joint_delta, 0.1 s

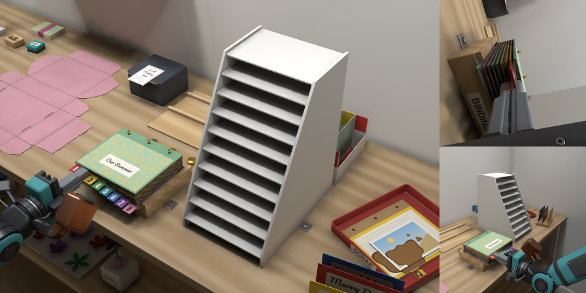R joints -4 -5 141 19 -48 77, 690 -5 68, 99 -16 0, 0 0 100, 1. Base. Camera -3 -709 884, 69 37 -62, 46 -89 -2

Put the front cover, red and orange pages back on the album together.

R499500500505499497499 B500500500
